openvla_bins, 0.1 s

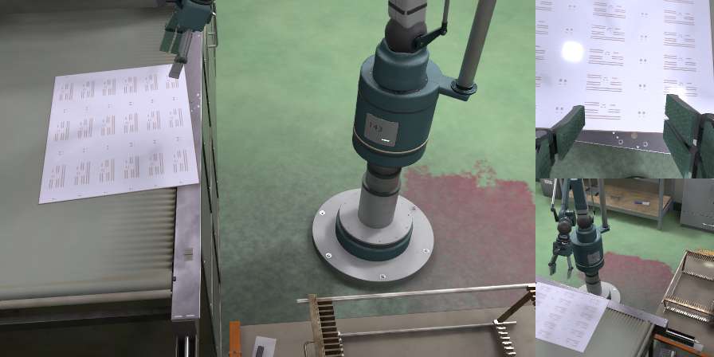R -262 -331 1648, -39 65 65, -20 -75 63, 100. Camera 2192, -1 -70 -71

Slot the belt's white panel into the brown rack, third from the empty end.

110 132 130 130 127 136 156
